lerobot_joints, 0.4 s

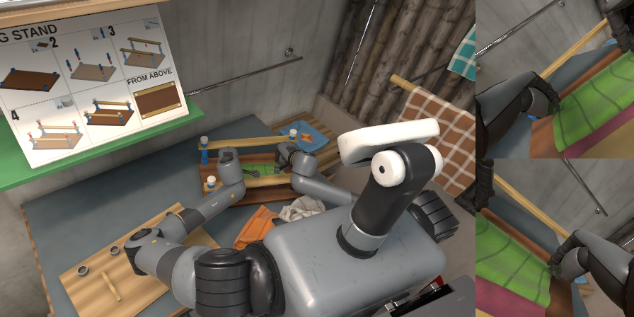R joints 14 41 -40 109 -11 -62 69, 603 -202 859, 33 -5 -94, 93 -16 33, 0, tips 15 39 123, 24 49 124, 6 49 124, -13 48 121. L joints 43 34 -67 95 1 -52 71, 634 -9 858, 30 -10 -95, -91 27 -32, 0, tips 17 -47 122, 25 -59 124, 6 -55 125, -13 -51 121. Torso joints 654. Base. Camera -119 312 1730, 64 -30 -71, -36 -93 7
{"right_j1.pos": 13.6, "right_j2.pos": 41.5, "right_j3.pos": -39.6, "right_j4.pos": 108.9, "right_j5.pos": -10.5, "right_j6.pos": -61.8, "right_j7.pos": 68.9, "right_grip.pos": 0, "right_thumb_x.pos": 14.9, "right_thumb_y.pos": 38.9, "right_thumb_z.pos": 122.6, "right_index_x.pos": 23.6, "right_index_y.pos": 49.1, "right_index_z.pos": 124.5, "right_middle_x.pos": 5.6, "right_middle_y.pos": 49.1, "right_middle_z.pos": 124.1, "right_ring_x.pos": -12.6, "right_ring_y.pos": 47.7, "right_ring_z.pos": 121.2, "left_j1.pos": 42.6, "left_j2.pos": 34.2, "left_j3.pos": -66.6, "left_j4.pos": 94.9, "left_j5.pos": 0.9, "left_j6.pos": -51.5, "left_j7.pos": 71.3, "left_grip.pos": 0, "left_thumb_x.pos": 16.6, "left_thumb_y.pos": -47.0, "left_thumb_z.pos": 122.4, "left_index_x.pos": 24.6, "left_index_y.pos": -58.5, "left_index_z.pos": 123.8, "left_middle_x.pos": 5.6, "left_middle_y.pos": -54.8, "left_middle_z.pos": 125.2, "left_ring_x.pos": -13.0, "left_ring_y.pos": -51.4, "left_ring_z.pos": 121.3, "t1.pos": 654.4, "forward.pos": 0.0, "left.pos": 0.0, "turn_left.pos": 0.0}

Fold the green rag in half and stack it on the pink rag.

{"right_j1.pos": 14.4, "right_j2.pos": 42.3, "right_j3.pos": -39.4, "right_j4.pos": 110.1, "right_j5.pos": -4.0, "right_j6.pos": -64.3, "right_j7.pos": 65.4, "right_grip.pos": 0, "right_thumb_x.pos": 20.7, "right_thumb_y.pos": 65.2, "right_thumb_z.pos": 110.3, "right_index_x.pos": 22.7, "right_index_y.pos": 31.3, "right_index_z.pos": 116.5, "right_middle_x.pos": 5.6, "right_middle_y.pos": 41.9, "right_middle_z.pos": 120.2, "right_ring_x.pos": -12.9, "right_ring_y.pos": 47.6, "right_ring_z.pos": 121.2, "left_j1.pos": 43.7, "left_j2.pos": 34.1, "left_j3.pos": -66.9, "left_j4.pos": 95.7, "left_j5.pos": 6.2, "left_j6.pos": -55.0, "left_j7.pos": 69.3, "left_grip.pos": 0, "left_thumb_x.pos": 20.8, "left_thumb_y.pos": -71.8, "left_thumb_z.pos": 109.4, "left_index_x.pos": 23.0, "left_index_y.pos": -45.5, "left_index_z.pos": 118.7, "left_middle_x.pos": 5.6, "left_middle_y.pos": -44.3, "left_middle_z.pos": 120.7, "left_ring_x.pos": -12.7, "left_ring_y.pos": -51.4, "left_ring_z.pos": 121.3, "t1.pos": 654.4, "forward.pos": 0.0, "left.pos": 0.0, "turn_left.pos": 0.0}
